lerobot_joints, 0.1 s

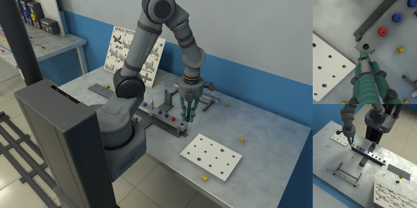R joints -21 56 16 138 -6 30 138, 413 -85 101, 1 1 -100, 5 100 1, 22. Torso joints 797. Base. Camera -276 -479 777, 61 51 -61, 64 -77 -1
{"j1.pos": -20.7, "j2.pos": 56.0, "j3.pos": 16.3, "j4.pos": 137.6, "j5.pos": -5.7, "j6.pos": 29.7, "j7.pos": 138.5, "grip.pos": 18, "t1.pos": 796.6, "forward.pos": 0.0, "left.pos": 0.0, "turn_left.pos": 0.0}

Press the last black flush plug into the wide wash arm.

{"j1.pos": -30.3, "j2.pos": 66.6, "j3.pos": 17.1, "j4.pos": 137.5, "j5.pos": -6.3, "j6.pos": 30.2, "j7.pos": 148.3, "grip.pos": 8, "t1.pos": 796.5, "forward.pos": 0.0, "left.pos": -0.1, "turn_left.pos": 0.0}
